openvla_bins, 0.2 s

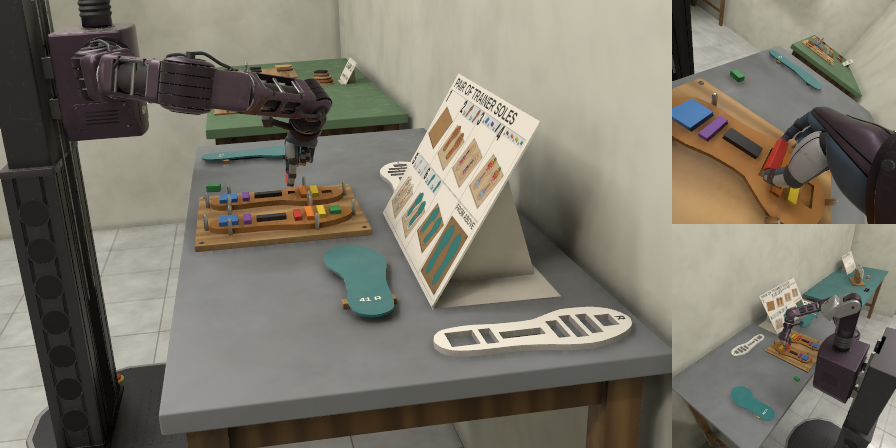R -93 -97 1564, -12 94 32, -13 -33 93, 27, tips 13 11 105, 13 63 105, 5 38 53, -9 35 47, -18 35 43. Base. Camera 502, -5 -94 -34

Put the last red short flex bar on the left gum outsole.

129 135 132 119 129 127 37 128 128 128 128 128 128 128 128 128 128 128 128 128 128 128 128 128 128
